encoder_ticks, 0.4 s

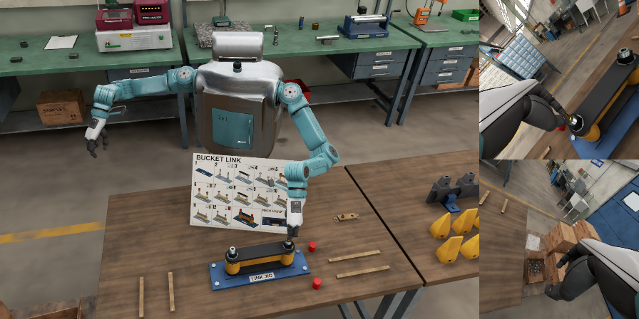R joints 63 70 -36 105 63 -83 33, 521 -423 272, 0 0 -100, 99 -14 0, 26, tips 15 19 124, 15 75 125, 6 44 74. L joints 53 41 -28 90 30 -82 36, 614 373 172, 5 2 -100, -95 -29 -6, 0, tips 16 -38 124, 16 -54 126, 7 -45 63. Torso joints 308. Base. Camera 1417 432 1118, -75 -23 -62, -31 95 2
2767,2848,1636,3239,2768,1109,2426,26,15,19,124,15,75,125,6,44,74,2646,2520,1735,3072,2391,1113,2453,0,16,-38,124,16,-54,126,7,-45,63,308,0,0,2048

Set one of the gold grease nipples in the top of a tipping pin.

2767,2848,1636,3239,2768,1109,2426,26,15,19,124,15,75,125,6,44,74,2643,2520,1735,3071,2389,1116,2454,0,18,-48,121,18,-44,122,7,-45,63,308,0,0,2048
